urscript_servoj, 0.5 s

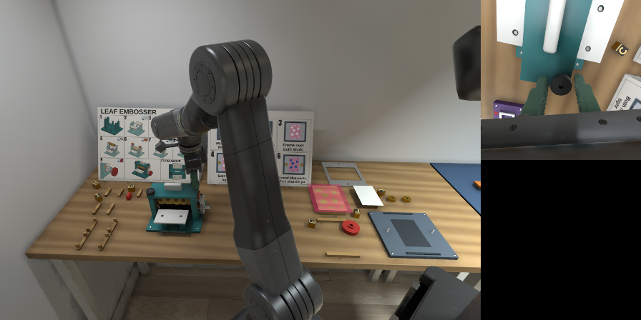R joints 3 29 87 0 64 -67, 521 -86 142, 0 0 -100, 90 -43 0, 34. Torso joints 438. Base. Camera -102 252 693, 63 -54 -56, -65 -76 0
servoj([0.0451, 0.5020, 1.5250, 0.0025, 1.1170, -1.1755])
rq_move(176)
set_torso([0.438])
set_base([0.000, 0.000, 0.0000])

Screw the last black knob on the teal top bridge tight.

servoj([0.0456, 0.5035, 1.5239, 0.0027, 1.1184, -1.2644])
rq_move(220)
set_base([0.000, 0.000, 0.0001])
